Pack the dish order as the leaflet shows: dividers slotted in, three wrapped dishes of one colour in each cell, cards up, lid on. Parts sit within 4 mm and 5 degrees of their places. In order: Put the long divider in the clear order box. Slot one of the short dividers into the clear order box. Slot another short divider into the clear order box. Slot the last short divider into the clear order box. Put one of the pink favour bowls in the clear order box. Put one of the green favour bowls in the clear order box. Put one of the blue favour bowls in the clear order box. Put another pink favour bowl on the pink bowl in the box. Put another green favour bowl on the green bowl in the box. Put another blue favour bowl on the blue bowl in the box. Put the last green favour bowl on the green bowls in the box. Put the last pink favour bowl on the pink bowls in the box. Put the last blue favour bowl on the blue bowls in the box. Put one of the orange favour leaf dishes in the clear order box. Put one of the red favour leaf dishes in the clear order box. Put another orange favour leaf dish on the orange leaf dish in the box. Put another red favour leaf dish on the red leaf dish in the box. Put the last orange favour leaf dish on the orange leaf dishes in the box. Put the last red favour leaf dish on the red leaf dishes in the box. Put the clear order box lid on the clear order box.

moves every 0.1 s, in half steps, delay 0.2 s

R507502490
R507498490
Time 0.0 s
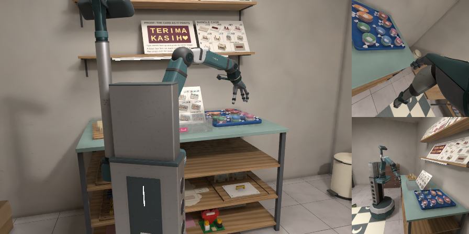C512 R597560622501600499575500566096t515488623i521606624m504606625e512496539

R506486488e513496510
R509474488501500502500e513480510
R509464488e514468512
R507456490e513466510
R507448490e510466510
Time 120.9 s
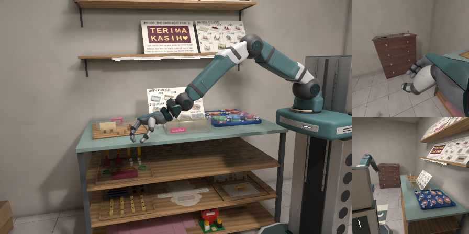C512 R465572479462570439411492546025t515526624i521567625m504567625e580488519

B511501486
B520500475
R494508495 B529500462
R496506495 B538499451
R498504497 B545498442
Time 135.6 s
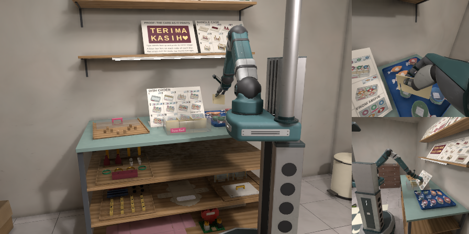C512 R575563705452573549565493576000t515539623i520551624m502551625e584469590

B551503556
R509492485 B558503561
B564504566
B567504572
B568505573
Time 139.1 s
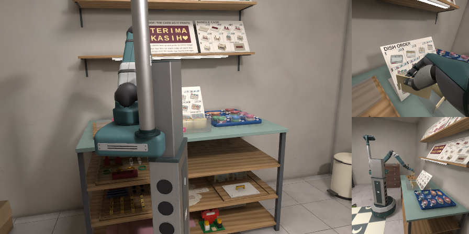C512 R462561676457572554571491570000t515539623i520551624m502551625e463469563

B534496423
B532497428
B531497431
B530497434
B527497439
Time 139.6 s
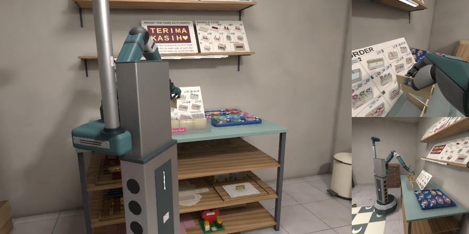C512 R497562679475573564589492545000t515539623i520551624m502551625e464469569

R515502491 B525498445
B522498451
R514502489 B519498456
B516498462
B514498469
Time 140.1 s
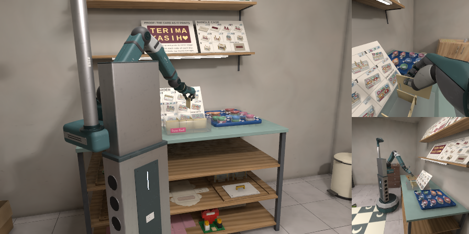C512 R525562672492573568597492521000t515539623i520551624m502551625e465469574

R513500487 B511498476
B507498483
R512500486 B503498490
hold
hold
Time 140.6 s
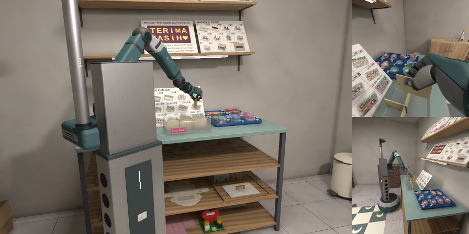C512 R535562668499573569599492511000t515539623i520551624m502551625e465469576

R513502487
hold
hold
hold
hold
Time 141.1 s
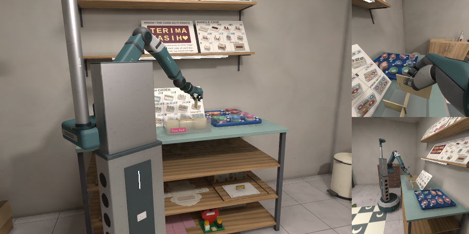C512 R536562667499573569599492510000t515539623i520551624m502551625e465469576

hold
R507504487500498500500 B500500500
R496510485500496500500
R480520487502494499500
R466528488504492499500
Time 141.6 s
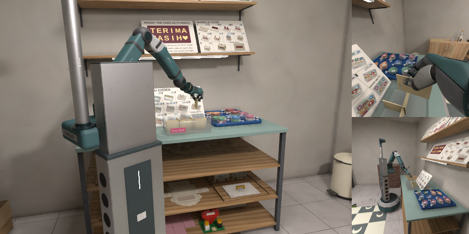C512 R536562667499573568599492510000t515539623i520551624m502551625e465469576

R457534487504492499500
R456534486503492498500
R463530488502492499500
R476522488502494499500
R489514489
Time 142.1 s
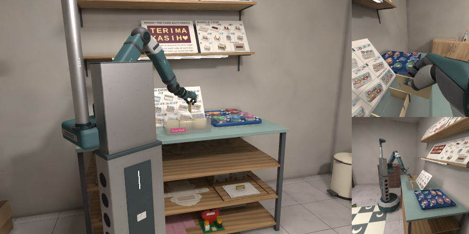C512 R524569666497572570598489515000t515539623i520551624m502551625e463469578

hold
R510502490501498502500
hold
hold
R517506482500498500500
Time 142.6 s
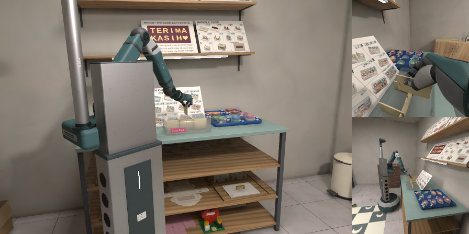C512 R519572666496571570598488518000t515539623i520551624m502551625e462469579

R522516473497500500500
R524524469497500500500
R522528473497500500500
R519524478
R517512482
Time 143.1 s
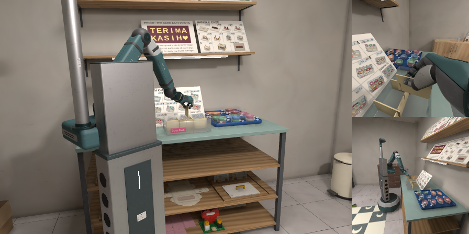C512 R520575663497572569598488517000t515539623i520551624m502551625e464470579

hold
R515502486
hold
R514504489
R514508489
R514512489
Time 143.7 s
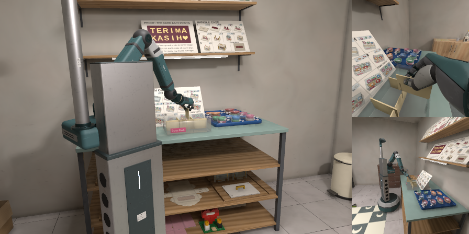C512 R521577662497573568598488517000t515539623i520551624m502551625e465472580

R513514487
R513514487
R513514487
R513514487
R513514487
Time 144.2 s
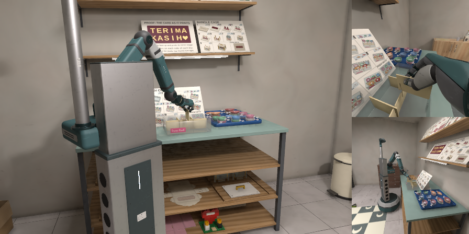C512 R521580663497573568598488517000t515539623i520551624m502551625e466473582

R513514487
R513516487
R515516486
R515516486
R513518487
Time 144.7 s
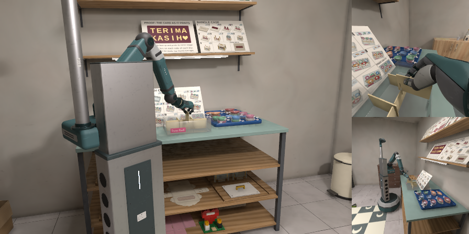C512 R521584663497573568598488517000t515539623i520551624m502551625e467475583

R513518487
R515514486503500500500
R515512486504502502500
R513510487
R513506487
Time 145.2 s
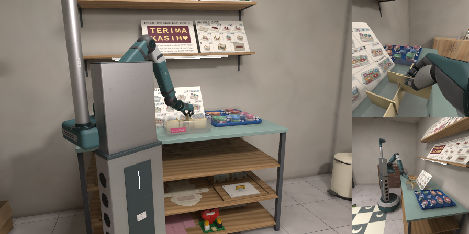C512 R521588662497572569598488517000t515539623i520551624m502551625e469478585

hold
hold
hold
R513502487
R513504485
R513508485
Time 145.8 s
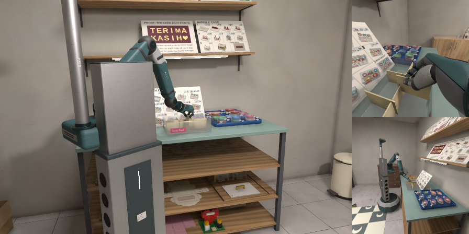C512 R521589662497572570598488516000t516539623i520551624m502550625e470479586

R515510486
R513512487
R513512487
R513512487
R513512487
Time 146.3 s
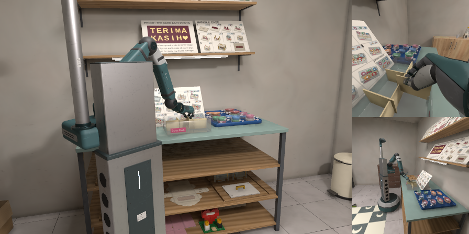C512 R521590662498572570598488515000t516539623i520551624m502550625e470480586

R513512487
R513512487
R513514487
R511514489
R511512489
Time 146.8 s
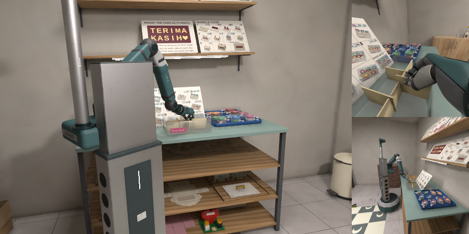C512 R521593662498572570598488515000t516539623i520551624m502550625e471482587

R513512487
R513512487
R513512487
R513512487
R513512487
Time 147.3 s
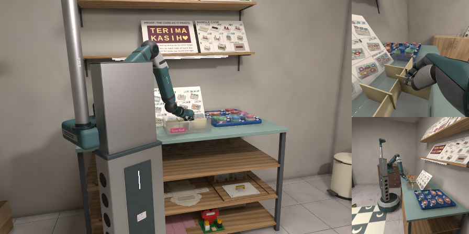C512 R521597662498572570598488515000t516539623i520551624m502550625e473484589

R514508489
hold
R511502489
hold
hold
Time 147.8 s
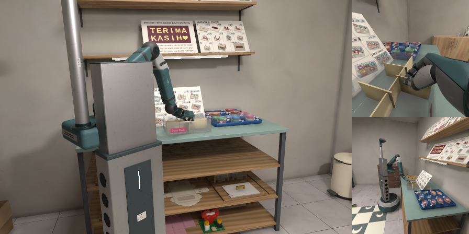C512 R521598662498572570598488515000t516539623i520551624m502551625e473486589

R513502487t501515494i500491496m502495497
Rt500501500i500499500m500499500
Rt500498500i500502500m499502500
Rt500496500i500504500m499504500
Rt500491500i500510500m499508499
Rt499488500i500513500m500513500
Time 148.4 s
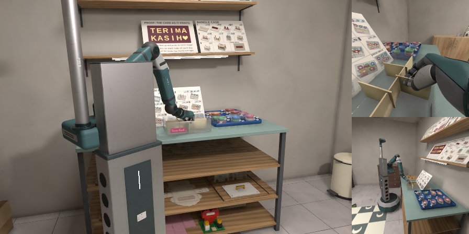C512 R521598662498572570598488515001t516537624i520553625m502552625e473486589

Rt499493500m501512500
Ri500505501m502507501
R513496487m502503501
R513486487
R513474487m501500500
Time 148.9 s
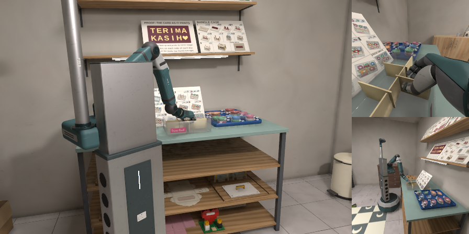C512 R521598662498572570598488515025t515527624i521567625m503566625e473486589

R511458489i501500500
R511454489
R511460489
R514474489
R514490489
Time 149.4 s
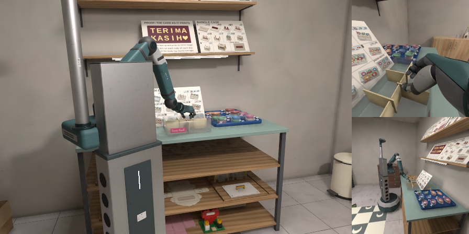C512 R521589662498572570598488515025t515527624i521567626m504567625e470480586

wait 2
Rt500499501i499502500
Rt500492502i499510502m500494496
Rt500479502i497523502m501479478
Rt500468500i495529500m502477461
Rt501473498i495527496m501487459
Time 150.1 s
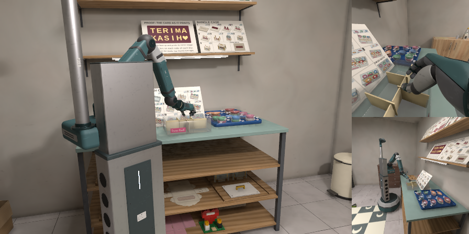C512 R521587662498572570598488515028t515524625i521570626m504565624e469477584

Rt501481497i498516496m500497476
Rt500491498i499507498m501500488
Rm501500495
hold
hold
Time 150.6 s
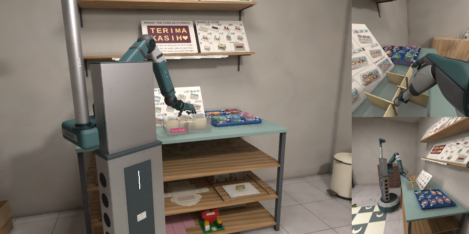C512 R521587662498572570598488515070t515489624i516605624m505543577e469477584

R504500489498496501500t500514501i500490501
R484500492494492499500i500489501
R458500497492484496500t500507501
R431500502488476494500t500501500i500497500
R415502507484470492500t500506500i500493501m500500499
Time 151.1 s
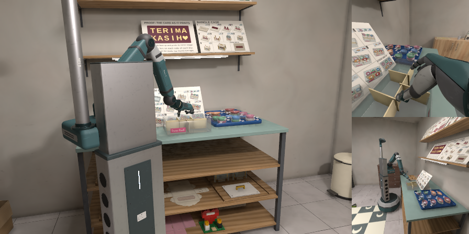C512 R517587662496574567597488519054t515501624i516595625m507543574e468476584

R407500511481468492500t500502500i500497501m499500500
R405500510481466492500t500505500i500492500
R405500510484466492500t500499500i500501500m500500501
R407500511485466491500
R409502512485466491500
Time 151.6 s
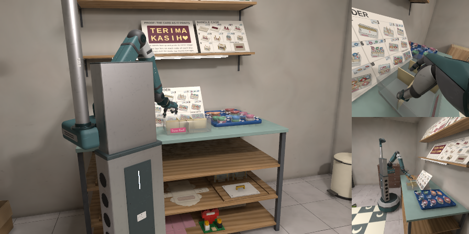C512 R491587666486584552587485547046t515504625i516587626m506543574e457471585

R409502512485464491500
R410500514485464491500
R410500514487464490500
R411500513488464491500
R411502513488466491500
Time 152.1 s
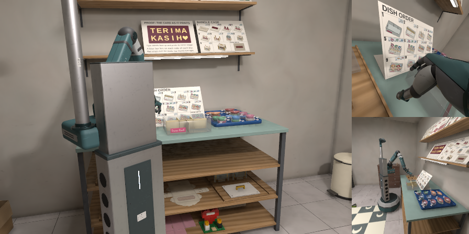C512 R463587669482592535567485573049t515503625i516591626m506543575e445467586

R413500514490464490500
R413500514490464490500
R411500515490464490500
R411500515491464489500
R411500515491464489500
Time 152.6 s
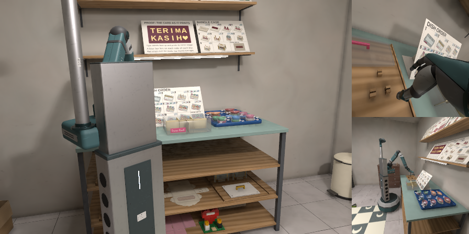C512 R440587672483596521542488590049t515503625i516591626m506543575e435465586

R411502513491464489500
R410502514493464490500
R408500515493466490500
R407500514494464489500
R407502514494464489500
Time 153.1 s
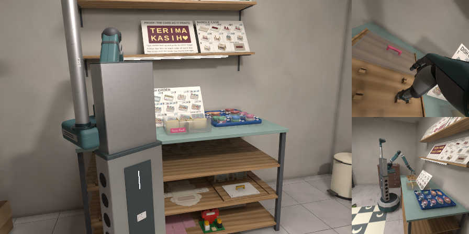C512 R411588676491599507506493600049t515503625i516591626m506543575e425466588

R411502513494466489500
R425502510495472491500
R445500507498480494500
R468500504498488497500
R488500501
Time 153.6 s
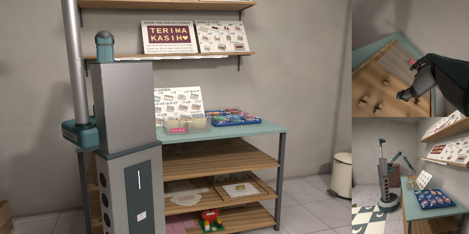C512 R388588680501600501476500597049t515503625i516591626m506543575e415470591

R500500500501498502500
hold
hold
B499500502
B495500506
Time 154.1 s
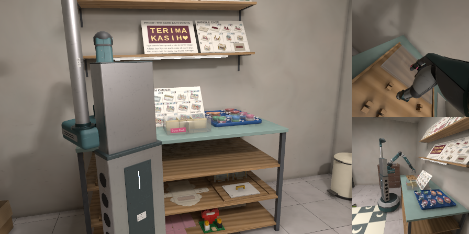C512 R384588680502600500472500596049t515503625i516591626m506543575e412471592

B489500513
R510500497 B482500520
B476499527
R509500498 B470499534
B465499540
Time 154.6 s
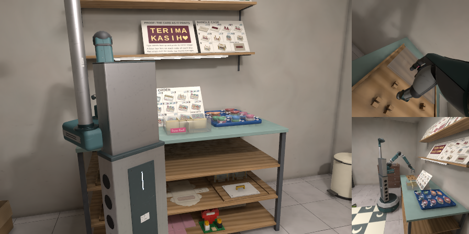C512 R381588673502600500468500595049t515503625i516591626m506543575e413471587

B459498547
B454498554
R507500500 B449497558
B445497563
R508500501500498500500 B441497568
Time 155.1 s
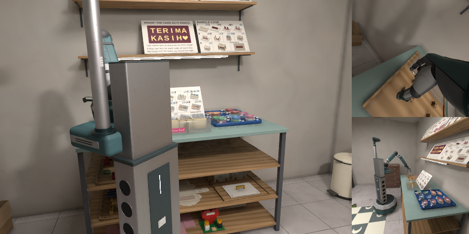C512 R372588650502600501454500589049t515503625i516591626m506543575e418471569

R508500501 B438496572
B434495579
B431495579
B430495579
B428494582
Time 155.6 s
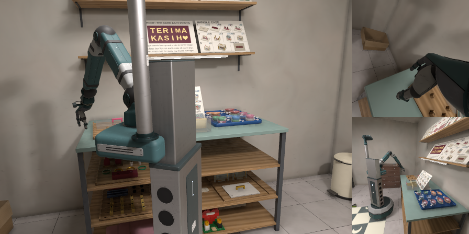C512 R366588602502600501430500571049t515503625i516591626m506543575e431471541

B427494584
B427494584
B427494583
B428494582
B428494579
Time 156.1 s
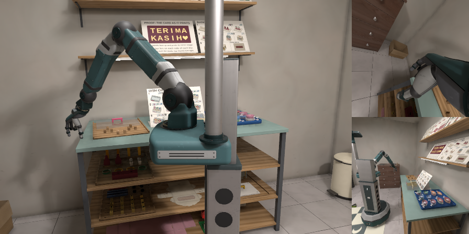C512 R376587552501600502411500546049t515503625i516591626m506543575e454473514

B430495577
B432495575
B435495574
B439496570
B443496566
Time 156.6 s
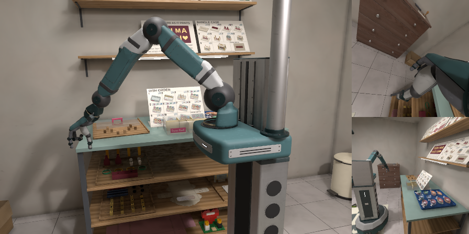C512 R400588509500600502402500517049t515503625i516591626m506543575e486473496

B448496562
B452497556
B457497549
R498502501 B462498544
B468498538
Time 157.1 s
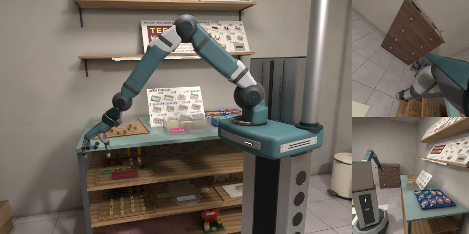C512 R426587482500600502400500494049t515503625i516591626m506543575e514473489

B474498531
R500504500 B480499523
R498504501 B486499515
B492499509
B496499503
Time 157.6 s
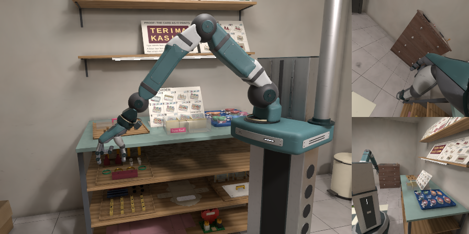C512 R442587471500600502402500482049t515503625i516591626m506543575e530473488

B494499495
B487499486
R502500503 B479500475
R502500503500502500500 B470500462
R500502503 B462501452
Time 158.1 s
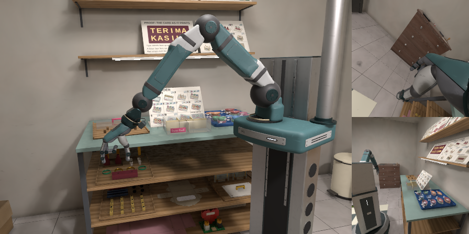C512 R446588475500600502401500483049t515503625i516591626m506543575e534473491

B456502442
B450503434
B443504428
R502500499 B438505424
B435505420
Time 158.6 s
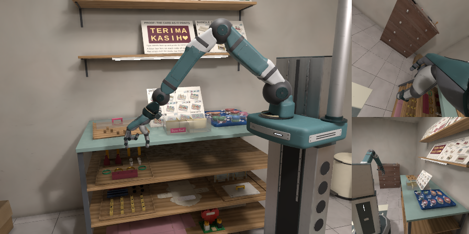C512 R459588512500600502400500500049t515503625i516591626m506543575e550473513

R501502502 B432506418
B429507415
B428507416
B427507418
B429507420
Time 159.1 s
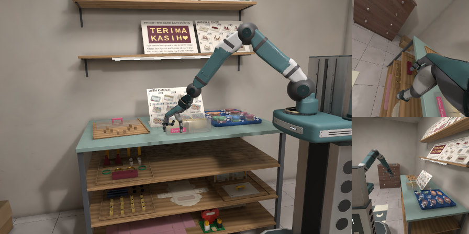C512 R503588575501600501405500532049t515503625i516591626m506543575e585473545

B430506422
B433506427
B437505432
B442505437
R497504500 B448504443
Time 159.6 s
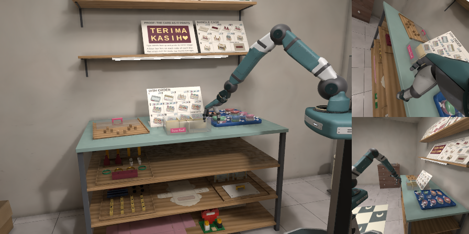C512 R561588619501600501419500558049t515503625i516591626m506543575e631473566

B453504448
R499500498500500500500 B460503457
B467503466
B475502475
R498506501 B484502486
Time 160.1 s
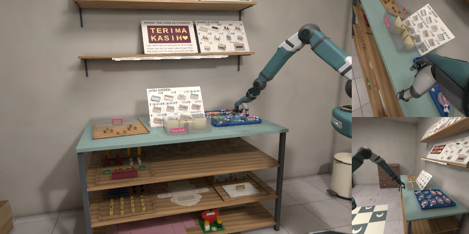C512 R607587637501600501432500573049t515503625i516591626m506543575e667473572

B492502494
R497504500 B501502495
B512502486
B524501470
R500504503 B535500451
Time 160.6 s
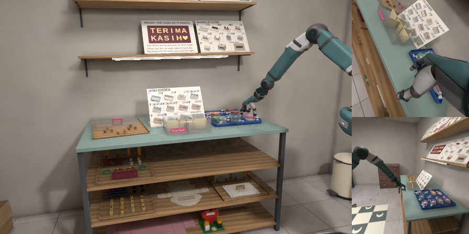C512 R616587639501600501435500576049t515503625i516591626m506543575e676473571

R501504504 B545498438
B553497429
B559496423
R500502500 B564495418
B567494416
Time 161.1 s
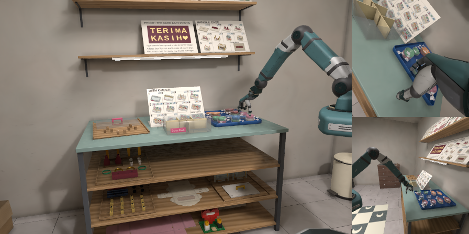C512 R617588666502600501448500586049t515503625i516591626m506543575e667473587

B567493417
B565493421
B561494427
B556495437
B547496447
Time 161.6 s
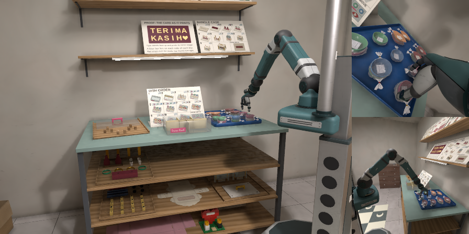C512 R632590711502600499475501597049t515503625i516591626m506543575e658472619

B537496459
R503502498 B528497472
B516498487
R508498494
hold
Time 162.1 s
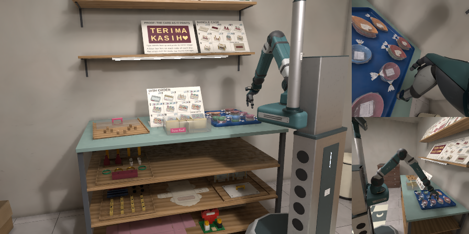C512 R646588733502600499491501600049t515503625i516591626m506543575e658471640

hold
hold
B500500500
R503498490
R498498484500498500500
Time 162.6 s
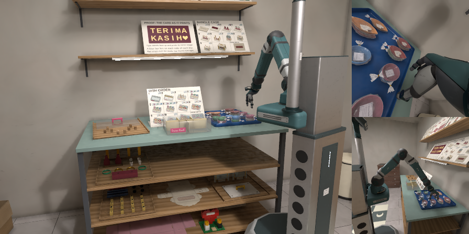C512 R646588733502600500491501600049t515503625i516591626m506543575e657471641

R497498482500496500500
R499498483
hold
R505500496
hold
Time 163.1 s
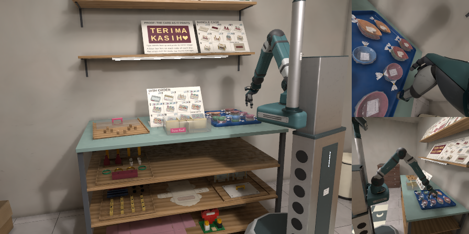C512 R644587729502600500489501599049t515503625i516591626m506543575e656469639

hold
hold
R498500504501498502500
R487500513501494502500
R476500521500492500500
R470500526500492500500
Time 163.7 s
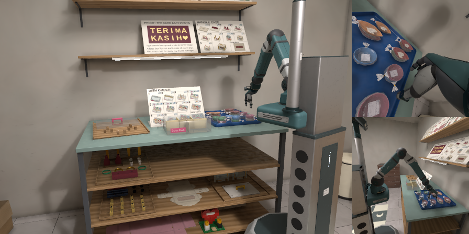C512 R643587730502600500489500599049t515503625i516591626m506543575e656469639

R474500522501494502500
R482500516501496502500
R493500508
hold
hold
